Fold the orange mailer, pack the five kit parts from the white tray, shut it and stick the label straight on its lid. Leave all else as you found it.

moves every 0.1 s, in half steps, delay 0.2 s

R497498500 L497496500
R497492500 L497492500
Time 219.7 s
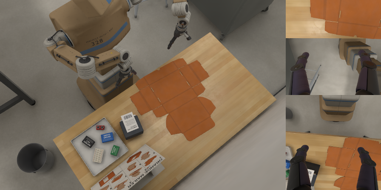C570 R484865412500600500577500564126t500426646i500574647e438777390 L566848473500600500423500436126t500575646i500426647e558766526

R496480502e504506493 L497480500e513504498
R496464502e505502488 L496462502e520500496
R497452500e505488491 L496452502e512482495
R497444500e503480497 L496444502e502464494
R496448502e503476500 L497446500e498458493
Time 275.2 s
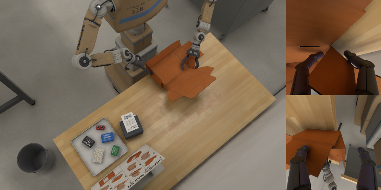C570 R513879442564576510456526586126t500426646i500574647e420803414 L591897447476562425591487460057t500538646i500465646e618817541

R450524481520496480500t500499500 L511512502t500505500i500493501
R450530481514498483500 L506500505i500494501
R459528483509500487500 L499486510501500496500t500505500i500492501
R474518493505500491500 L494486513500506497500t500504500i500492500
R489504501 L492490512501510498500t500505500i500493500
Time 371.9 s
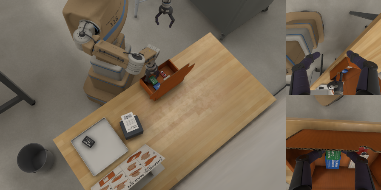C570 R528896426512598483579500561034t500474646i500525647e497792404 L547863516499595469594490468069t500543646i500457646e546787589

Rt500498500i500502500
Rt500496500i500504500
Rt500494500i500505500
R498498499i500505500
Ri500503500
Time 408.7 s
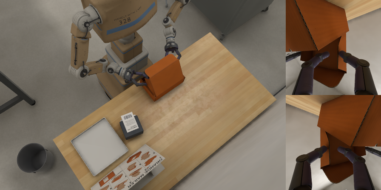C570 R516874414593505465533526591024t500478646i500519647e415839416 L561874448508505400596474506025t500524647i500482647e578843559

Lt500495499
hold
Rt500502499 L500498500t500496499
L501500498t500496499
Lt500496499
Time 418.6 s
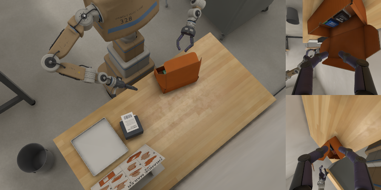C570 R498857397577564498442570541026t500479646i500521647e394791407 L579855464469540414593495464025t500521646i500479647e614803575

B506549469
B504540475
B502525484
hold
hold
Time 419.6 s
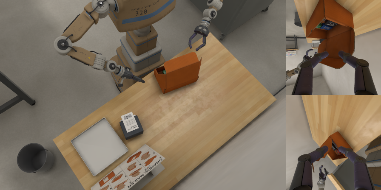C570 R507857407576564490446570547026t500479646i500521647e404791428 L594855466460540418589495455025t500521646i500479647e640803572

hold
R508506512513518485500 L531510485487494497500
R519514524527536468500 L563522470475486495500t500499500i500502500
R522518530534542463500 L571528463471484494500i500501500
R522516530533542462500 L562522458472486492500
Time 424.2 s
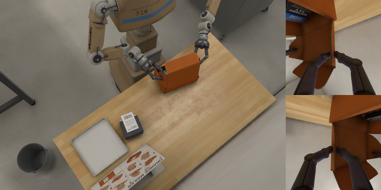C570 R542863416574523437562511578000t500493645i500506646e440842444 L600857441488525404598488485000t500507645i500494646e631826558

R501520527487500494500t500518491i500470481 L470514514487494497500
R496522526488498495500 L474516518488498495500
R493520520491498498500 L479518519488502495500t500482491i500531480
R488518516493498499500 L482520518490502497500
L486518520491502498500
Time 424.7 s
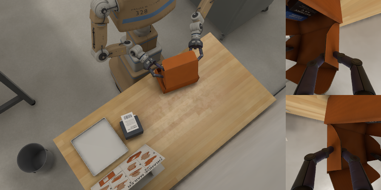C570 R542868422573512433565516574000t500494644i500507647e443847450 L594861445495516401599485493000t500506644i500492647e624834560

L492514519494502498500
L494508510
hold
Rt500516491i500469479
hold
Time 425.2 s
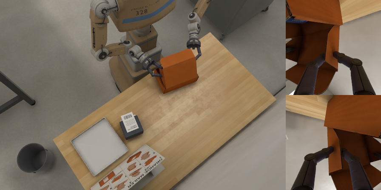C570 R541869423573511433565517574000t500494644i500507647e442847452 L594864448496511401598483494000t500506644i500493647e622835562

R500500503t500517491i500468478 Li500533478
R498504506498500499500t500518491i500467477 L492508506498502499500t500481490i500534477
R498510509497500497500 L491514511497504497500
R498512511496498499500e499510520 L490516512497504497500
R500512513496498499500e496510523 L488516511497504497500t500486493i500527484
Re498506514 L488510508t500495498i500510496
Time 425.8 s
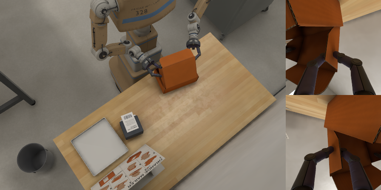C570 R540871424573508432566518573000t500494644i500507647e442848454 L593866450494508400598482493000t500506644i500493647e621836563

Lt500501500i500499500
L492502501t500503500i500497500
Lt500504500i500495500
Ri500466476 Lt500511500i500489499
Lt500512500i500491499
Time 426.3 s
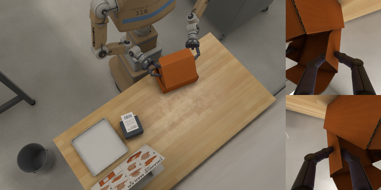C570 R540872424573507432566518573000t500494644i500507647e442849456 L592868451494508401598481492004t500511645i500490647e620837564

Lt500511501
Lt500504501i500498500
Lt500498501
Lt500496500
hold
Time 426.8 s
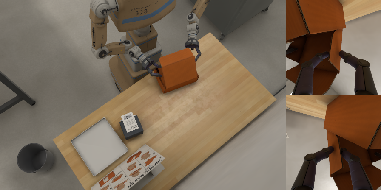C570 R540872425573507432566518573000t500494644i500507647e442849456 L592868450493508401598481492024t500522646i500481647e620837563

hold
hold
L493500523e503494508
L486502546
R499500504t500517491i500466475 L483502554
L488502553t500506500i500494500
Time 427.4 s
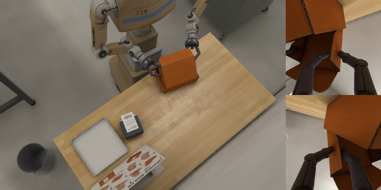C570 R540872425573507433566518573000t500494644i500507647e442849456 L590869457493508401598481492021t500519646i500482647e620836566

L519496545t500518500i500482500
L552486537500502500500t500505500i500494500
Rt500517492 L559462524507512501500t500512500i500487500
L547440509514522502500t500517500i500482500
L527432499523534501500t500519500
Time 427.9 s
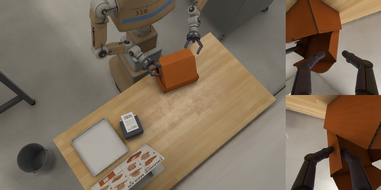C570 R540872425573507433566518573000t500494644i500507646e442849456 L599864466488512401597482486046t500532646i500469647e627825574

L514432493528544501500
L503440490531548503500
L500440487534550503500
L500442487536550502500
L497444485537550503500
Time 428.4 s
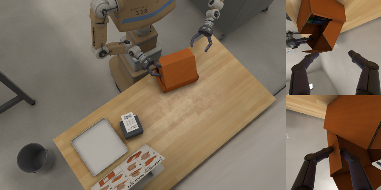C570 R540872425573507432566518573000t500494645i500507646e442849456 L601848464451535420584494445079t500548646i500453647e640801573

L489450480537548503500
L474462472533546502500
Ri500465474 L452482464530544502500
L433498455528540501500
L423508452528540501500
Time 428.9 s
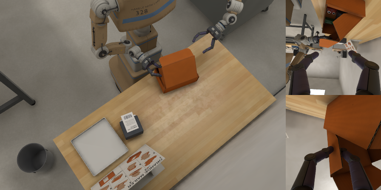C570 R540872425573507432566518573000t500494645i500507646e442849456 L596841459426550456557515419079t500548646i500453647e644799546

L424512453524536500500
L429524463514522499500
L436534474
L461524487
L486508498
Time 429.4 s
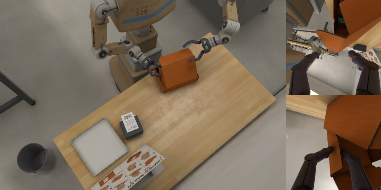C570 R540872425574507433565518573000t500494645i500507646e442849457 L576848448417555485536530411079t500548646i500453647e633797514

hold
hold
L501508498t500498500i500501500
L504518495t500494500i500508500
L502520494498500499500t500495500i500504500
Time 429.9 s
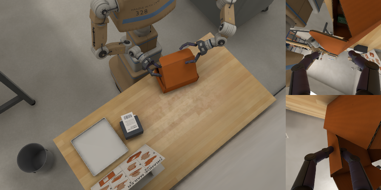C570 R540872425574507433566518573000t500494645i500507646e442849457 L576850448418555485536530412078t500548646i500453647e632798513

Rt500516492 L501520496494500498500t500495500i500508500
L500518500485500493500t500486498i500519497
L499516504475500489500t500496500i500505500
L499514504465498486500t500497500i500504500
L500514503459498483500t500500501i500500501
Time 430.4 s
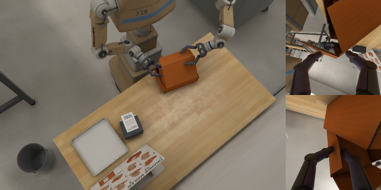C570 R540872425574507433565518573000t500494645i500507646e442849457 L577855446420557479537518409052t500536645i500468646e633802516

L500510500459500483500t500498500i500499500
L498508499462500486500t500496500i500506499
L500508497466500487500t500495499i500509498
L500508497466500487500i500509499
L501506496468498488500
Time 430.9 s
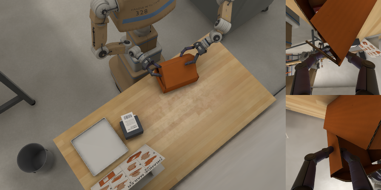C570 R540872425574507433565519573000t500494645i500507646e442849457 L577859445429556457536477410048t500533645i500468646e637807528

L502506494471498488500e505510528
Rt500515493i500464473 L502504494471500488500
L501504496471500488500
L501504496471498488500
L501502496474500491500
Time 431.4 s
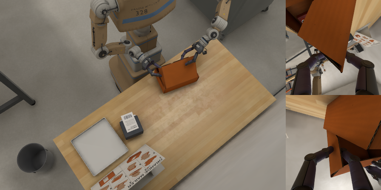C570 R540872425574507433565519573000t500493645i500507646e442849456 L578860444435550442532450420043t500532645i500472646e638811536

L501500496482500493500
L500500497
hold
hold
hold
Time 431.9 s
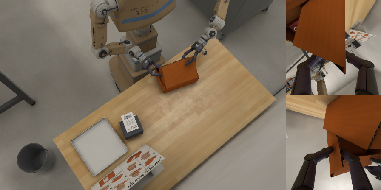C570 R540872425574507433565519573000t500493645i500507646e442849456 L578861443437546437530440426042t500532645i500472646e638813539

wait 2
L497498500502500501500
L496496502512500505500
L496492505523500510500
Ri500464472 L495492506528500511500
L495492506529500512500
L493490505529500512500i500501500
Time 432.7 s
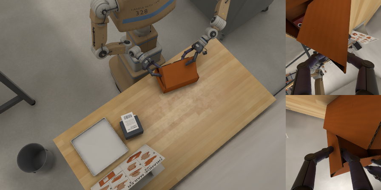C570 R540872425574507433565519573000t500493645i500507646e442849456 L578860444435551444533453418043t500532645i500472646e638811536

L493490505529500512500t500502501i500497500
L495488506534500513500t500503501i500494501
L495486506535500514500t500506501i500492501
L496486505535500514500t500505500i500492500
L495488503534502513500t500505500i500492500
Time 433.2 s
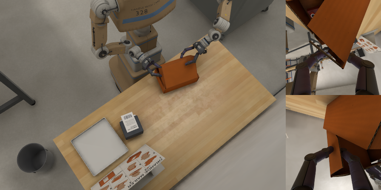C570 R540872425574507433565519573000t500493645i500507646e442849456 L577858446427556461538486409055t500536646i500465647e637807528

L495486503532502512500t500504500i500493500
L496484505531500510500t500505500i500492500
L497484503526500509500i500497500
L496486502523500510500
L496490502515500505500i500502500
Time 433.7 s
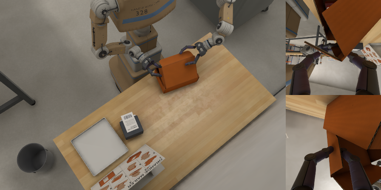C570 R540872425574507433565518573000t500493645i500507646e442849457 L577855447421557477538515409070t500543646i500456647e634803519

Rt500514494i500463471
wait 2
Rt500507497i500479488
Rt500501500i500500501
Rt500498500i500502500
Rt500496500i500504500
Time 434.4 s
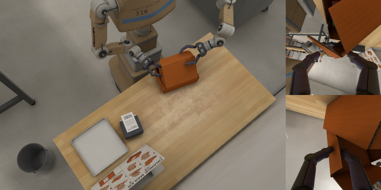C570 R540872425574507433565518573000t500493645i500509648e442849457 L577854447420557479538520410069t500543646i500457647e633801516

Rt500489500i500510499
Rt500487500i500511498
Rt500492500i500508499
Rt500497501
Ri500501501
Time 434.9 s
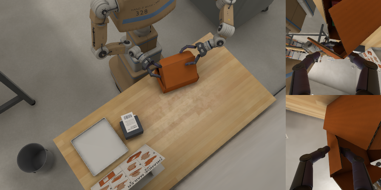C570 R540873425574507433565518574023t500480645i500519646e442849456 L577854447420557479538520410069t500543646i500457647e633801516

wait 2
Ri500499500
hold
R492498512
R484498531 Lt500499500
R479498546e483510535
R478498550e477512546
